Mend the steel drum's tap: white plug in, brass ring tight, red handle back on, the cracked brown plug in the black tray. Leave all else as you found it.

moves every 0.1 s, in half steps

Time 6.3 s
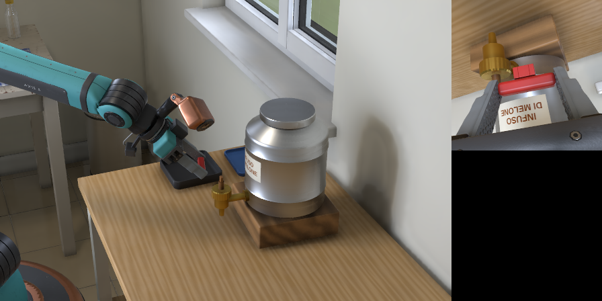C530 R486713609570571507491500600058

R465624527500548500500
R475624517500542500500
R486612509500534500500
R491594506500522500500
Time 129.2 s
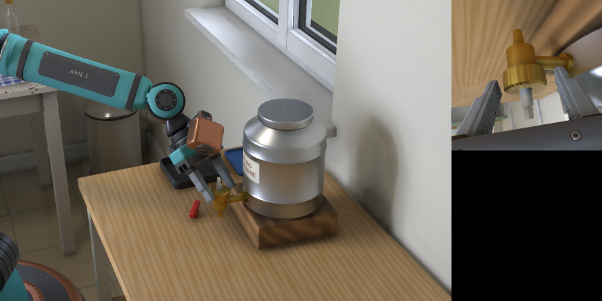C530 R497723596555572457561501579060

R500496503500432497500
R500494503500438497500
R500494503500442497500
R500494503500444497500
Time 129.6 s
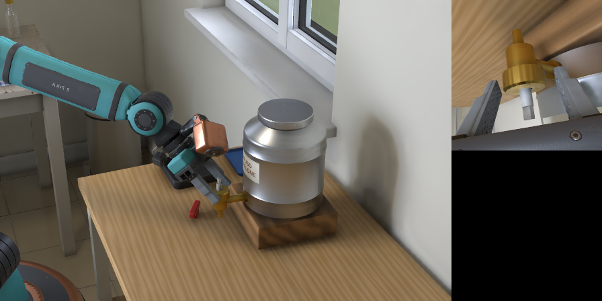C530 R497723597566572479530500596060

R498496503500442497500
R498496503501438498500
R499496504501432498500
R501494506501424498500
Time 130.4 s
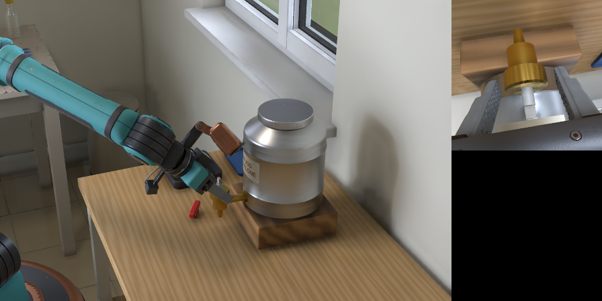C530 R497723598559572536448500586060

R494496505504392498500
R493496502503410500500
R493496502503440500500
hold
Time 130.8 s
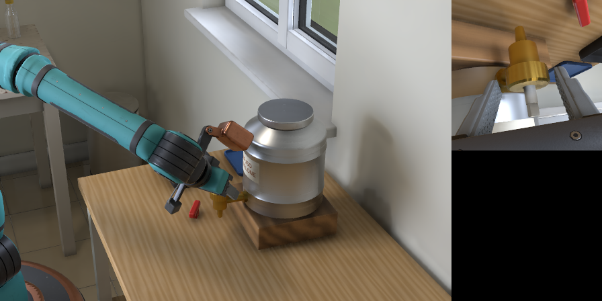C530 R497722598535571561413500549060

hold
hold
hold
hold
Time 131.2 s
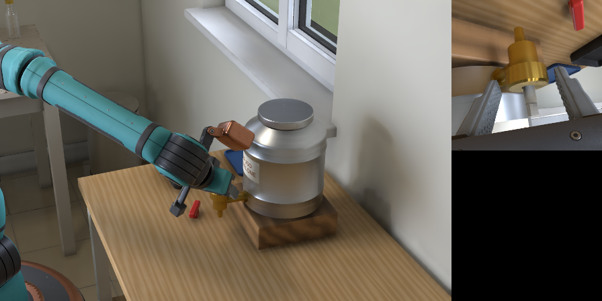C530 R496722598531571563410500544060

R498500503500500500460
R498500503500504500460
R496498502500518500460
R496498502499538502490
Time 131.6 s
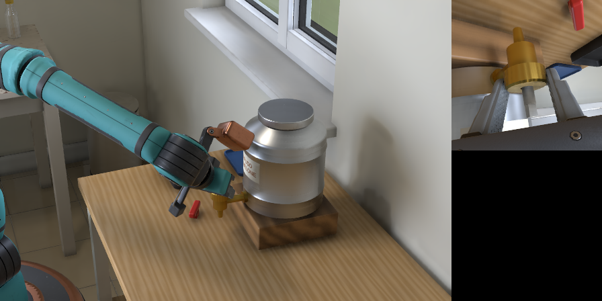C530 R496722598533571563411500546043

R496498502499566502490
R497496500499590502490
R497496500500606500500
R498494499500612500500
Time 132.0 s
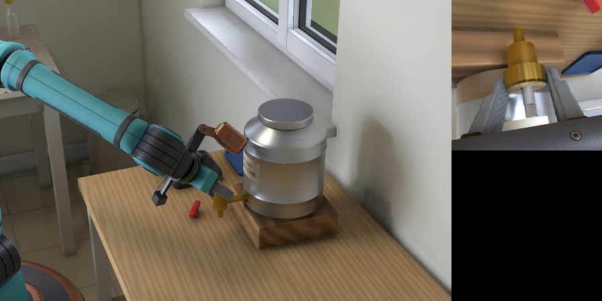C530 R497722598555571544437500578042

R500494500500606500500
R500492500500596500500
R502492501500584500500
R502494501501576498500
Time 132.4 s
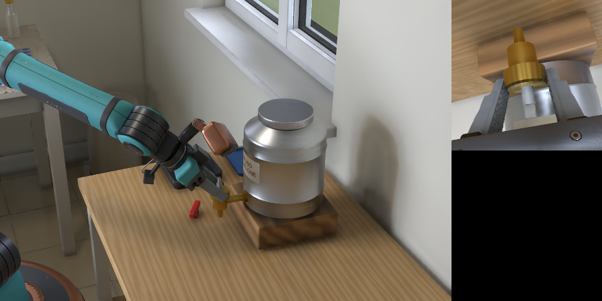C530 R497722597569572509487500599042

R502494501500568497500
R503494500500562497500
R501494498500558497500
R501496498500556497500
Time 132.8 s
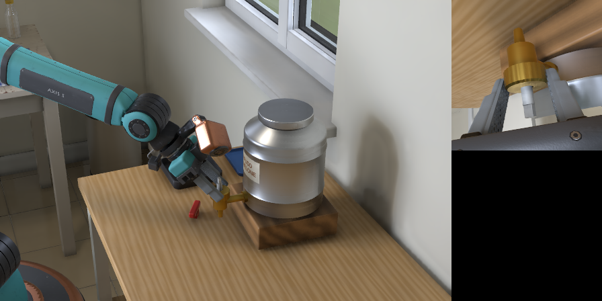C530 R497722597567572484523501597042

R501494498500558497500
R504492498500562497500
R504490498500566497500
R504492498498576496500
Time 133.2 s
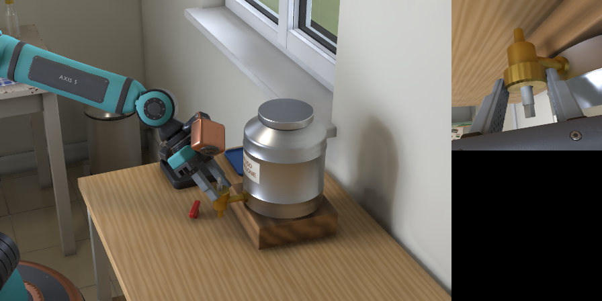C530 R497722596558572463553501585042

R500496500498588496500
R497498500496588495500
R497498500498576496500
R497500500498556496517
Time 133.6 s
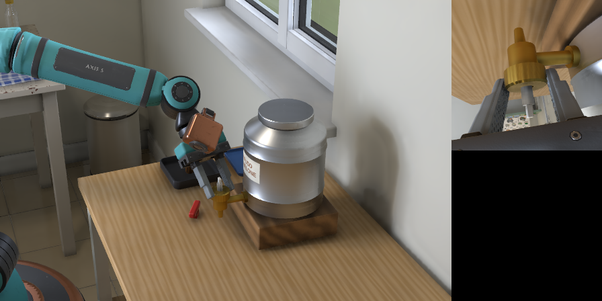C530 R496722595536571440585502553042

R499500502500534497500
R499498502501502498500
R499496502501466498500
R499496502501436498500
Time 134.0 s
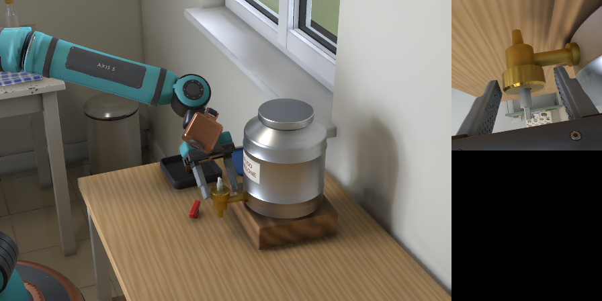C530 R497723596532571437589501546059

R500496503501418498500
R502498504500414500500
R502496504500416500500
R502496504500424497500
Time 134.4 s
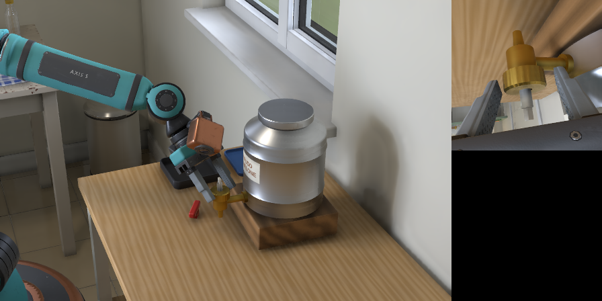C530 R497723596555572457561501579059

R500494503500432497500
R499494502500438497500
R499494502500442497500
R499496502500444497500
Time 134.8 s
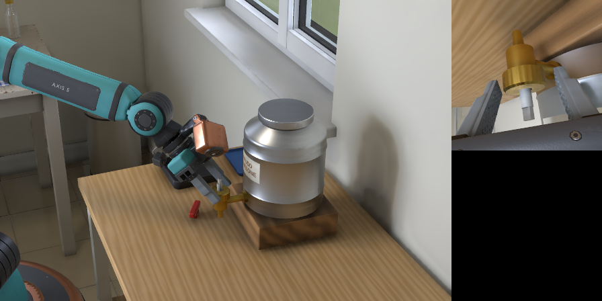C530 R497723597566572479529501596059

R500496503501442498500
R499496504501438498500
R499496504501432498500
R500494507501422498500
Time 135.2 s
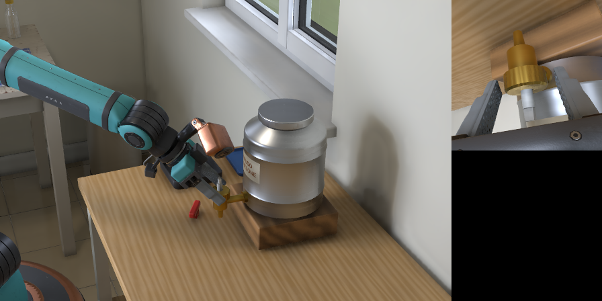C530 R497723597569572498502500600059

R500494507501408498500
R500494507502394497500
R497494508502384497500
R495494506502380497500
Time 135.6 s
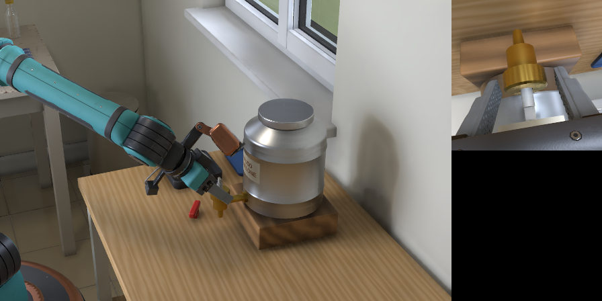C530 R497723598559572536448500586059

R494496505504392498500
R492496504503410500500
R493496502503440500500
hold
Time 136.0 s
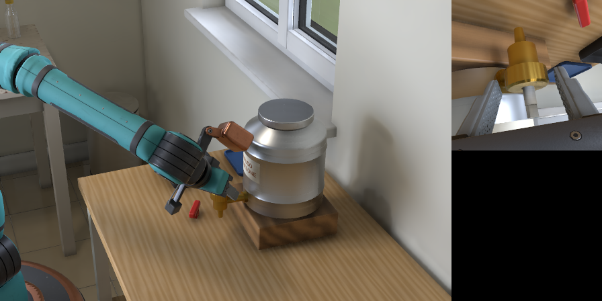C530 R497723598537571560415500552059

hold
hold
hold
hold
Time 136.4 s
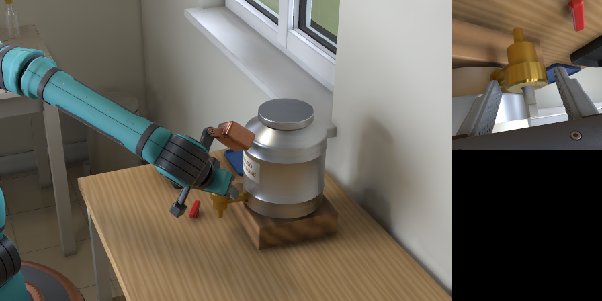C530 R496722598531571564410500544059

R498498503499502502460
R498498503499504502460
R496498502500518500460
R496498502500536500500
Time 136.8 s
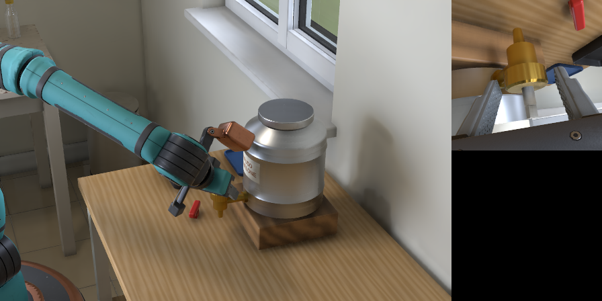C530 R496723598532571563411499546059

R496498502500564500500
R497496500498588499500
R498494499498606499460
R500492497498612499490
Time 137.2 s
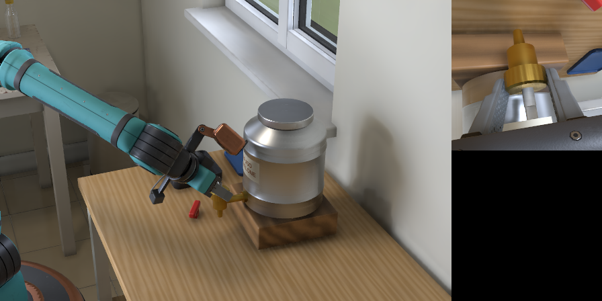C530 R497723598557571541443499582042

R501490498498606499490
R503490500498596499490
R503490500498584499500
R503490500498574499500
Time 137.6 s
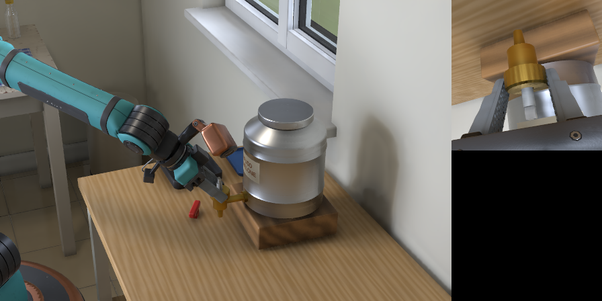C530 R497723597569572507491500600042

R503492500498568496500
R501492498498562496500
R500492500498558496500
R500492500500556497500
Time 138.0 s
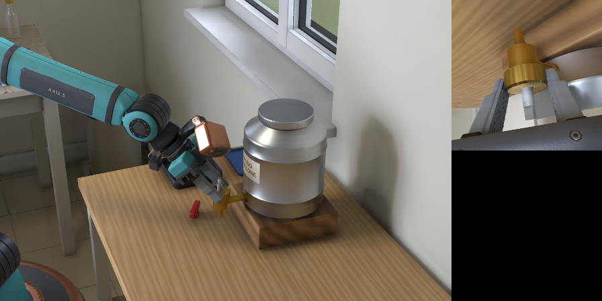C530 R497723596567572482525500597042

R500492500500556497500
R500494500500556497500
R500492500498556496500
R500492500498554496500
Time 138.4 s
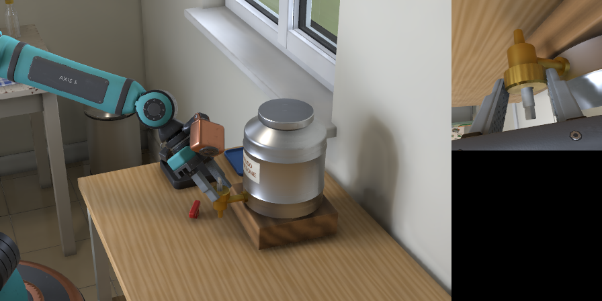C530 R497723596559572463553501585042

R500492500498556499500
R500494500498556499500
R498496499498552499500
R499496502498542499500
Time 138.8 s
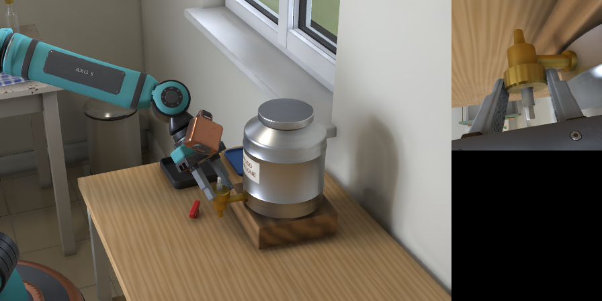C530 R496723596546571448575501567042

R500496500498530499500
R500496500498518499500
hold
R498496499
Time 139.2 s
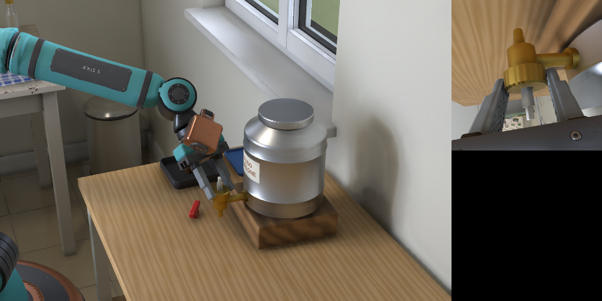C530 R497723596543571444579501561042

hold
hold
R498496499498508499518
hold
hold
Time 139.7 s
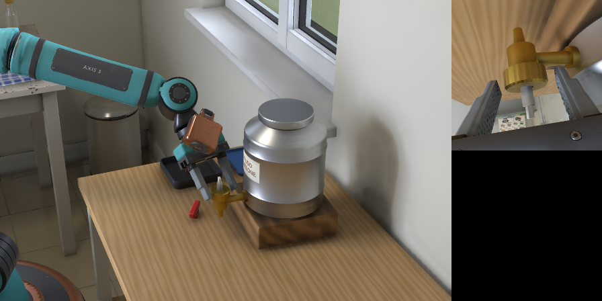C530 R497723596542571443581501559060

hold
R498496503
R488496516
R478494531500498500500
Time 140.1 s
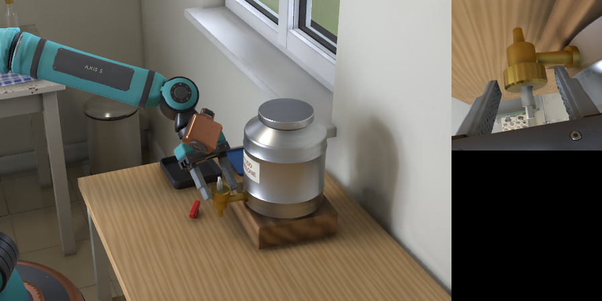C530 R496723596541570442581501558060

R463496547500492500500
R453498557502484501520
R447506555502474501500
R448516551500464500500
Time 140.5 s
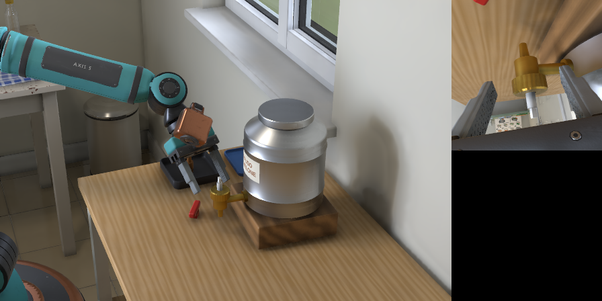C530 R491722603543571444578501562071

R450524541501456498500
R452528534501452498500
R454530528502450501500
R454532526502450501500
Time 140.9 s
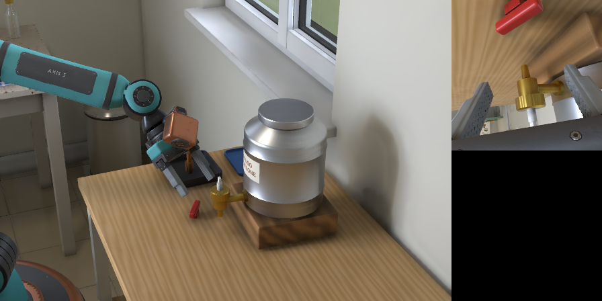C530 R484726609555571456562501578080

R453532523500450500500
R453534523501452498500
R453534520501456498500
R454534518501460498500
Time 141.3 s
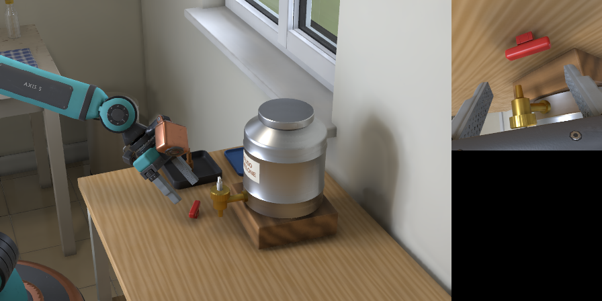C530 R476733613565571474537500593080

R459530515500468500500
R466524510498476499500
R477516508
hold
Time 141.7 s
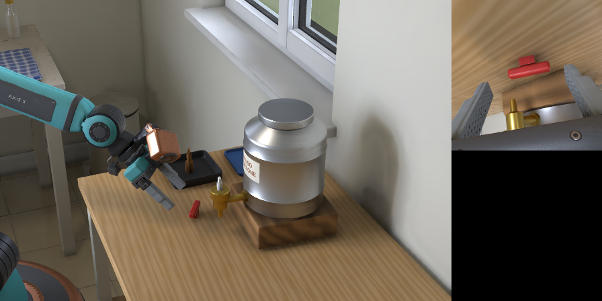C530 R470737615569571484522501597080

hold
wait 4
R498498499
R497498498
hold
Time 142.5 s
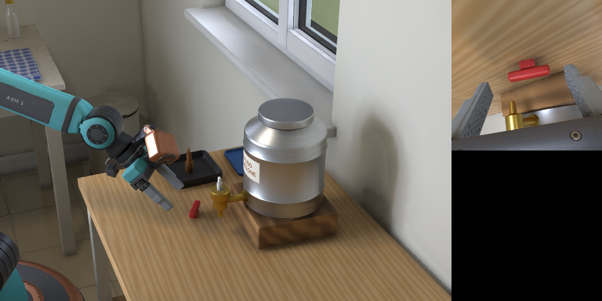C530 R470738615569571484521501598080

hold
R497498500
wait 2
R512508497502500501500
R530516492
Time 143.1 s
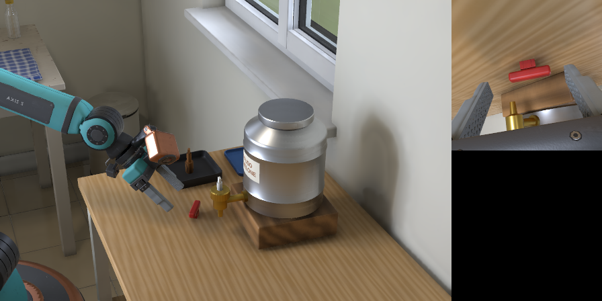C530 R470738615569571485521501598080

R549530487
R561536485
R555534486501502498500
R544526488
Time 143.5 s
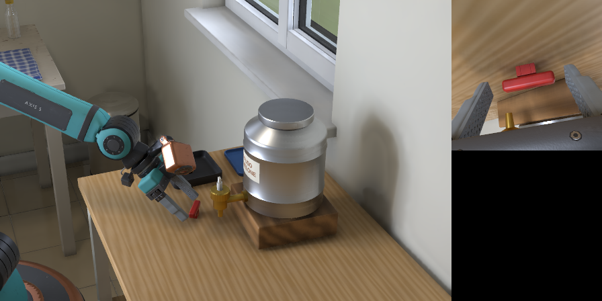C530 R479744613568571485522500598080

R526514492
hold
hold
hold
hold
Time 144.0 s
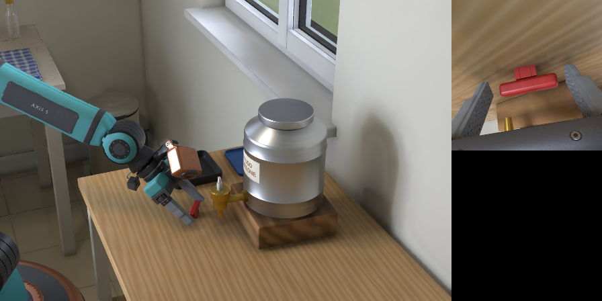C530 R482745612569571485522500597080

R499498502500500500460
R499498502500500500460
R499498502500500500460
R498498499500500500460
R498498499500500500490
R498498499500500500490
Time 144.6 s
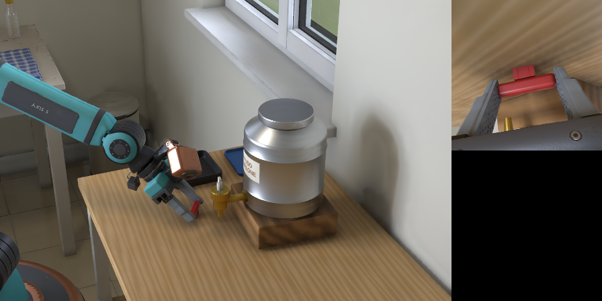C530 R482745612569571485522500597059

R497488500498498499490
R499470502
R500440500500492500500
R503408500500482500500
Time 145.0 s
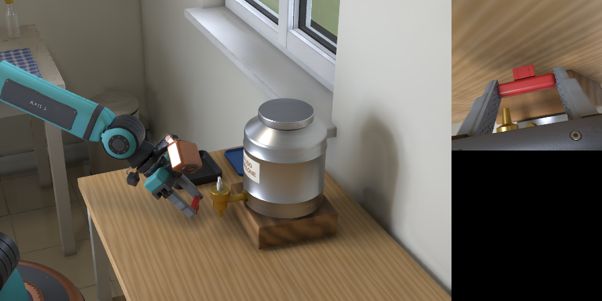C530 R482742612569571485521500598059

R505386496500470500500
R512374494500462500500
R519374487500456500500
R527378477501452498500
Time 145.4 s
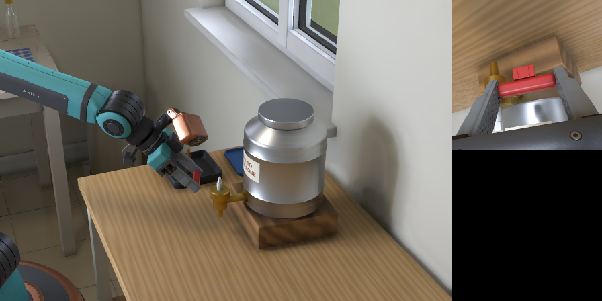C530 R484724611570572497504500600059

R536388464501452498500
R547400450500454497500
R553424442500460497500
R553452437500468497500
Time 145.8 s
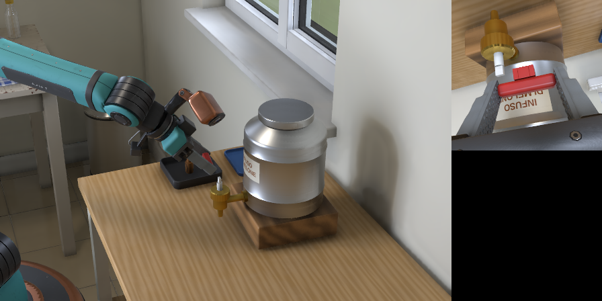C530 R491707603568571516477500597059

R542482449501476498500
R526504465
R513514482
hold
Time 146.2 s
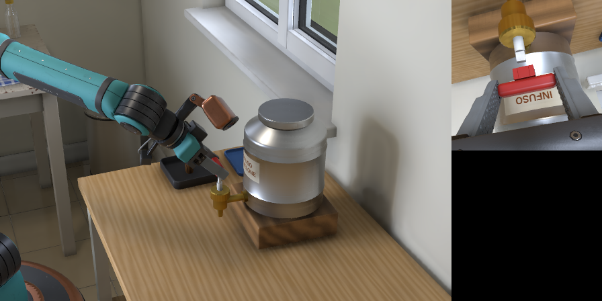C530 R496708598567571522469500595059

R500506500
hold
hold
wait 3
R500502500
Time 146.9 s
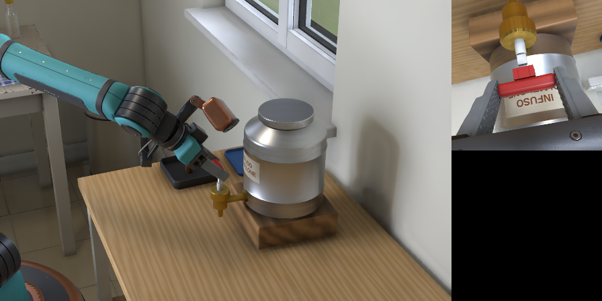C530 R496708598567571522469500595059

R500506500
R500510500
R499510502
R499512502
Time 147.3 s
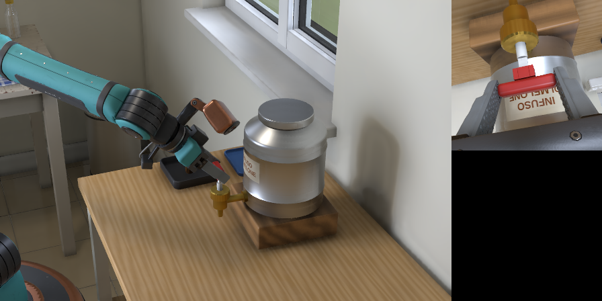C530 R497710598567571522469500595059

R499512502
R497514500
R497512500
R497510500
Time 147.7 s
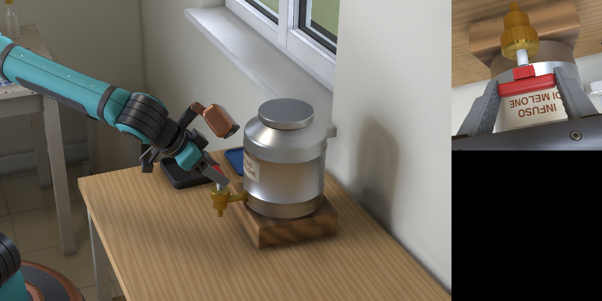C530 R497712598567571522469500595059

R499506502
hold
hold
R499498502500500500500
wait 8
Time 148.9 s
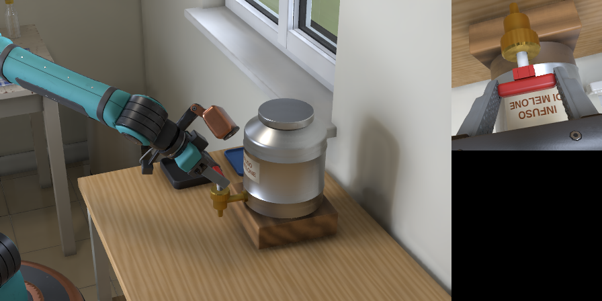C530 R497713598567570522469500595059

R497498500500500500521
hold
hold
hold
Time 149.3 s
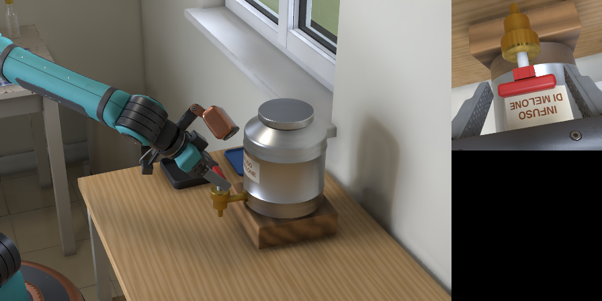C530 R497713598567571522469500595080

R488496499
R475498494
R452496487499500502530
R428492480
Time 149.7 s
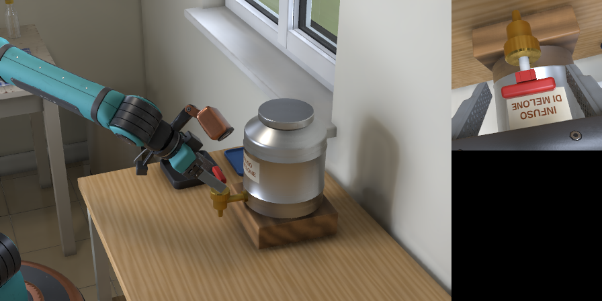C530 R492713596567571522469500595094

R415488474
R411486472
R422484475
R437488481500500500500
